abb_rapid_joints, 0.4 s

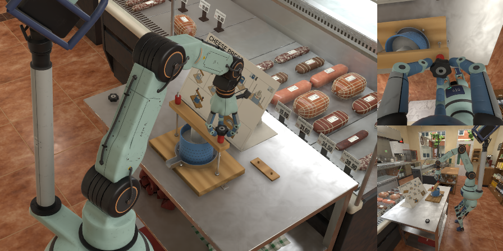R joints 2 16 102 -1 55 139, 460 -18 235, -1 -2 -100, -76 -64 2, 38, tips 0 -26 146, 24 15 147, -22 14 147. Torso joints 283. Base. Camera -681 -740 1388, 61 46 -65, 63 -78 4
MoveAbsJ [1.6,16.1,102.2,-1.0,55.0,138.8], vmax, fine, tool0;
g_MoveTo 37.9;
Set_thumb [0.0,-26.3,145.8];
Set_index [23.9,15.1,147.0];
Set_middle [-22.4,13.6,146.6];
Set_torso [282.5];
Set_base [0.0,0.0,0.0];

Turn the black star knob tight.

MoveAbsJ [1.6,16.2,101.9,-1.0,55.0,143.8], vmax, fine, tool0;
g_MoveTo 47.2;
Set_thumb [0.0,-31.9,146.1];
Set_index [28.1,17.9,147.2];
Set_middle [-28.1,16.7,146.7];
Set_base [0.0,-0.1,0.0];
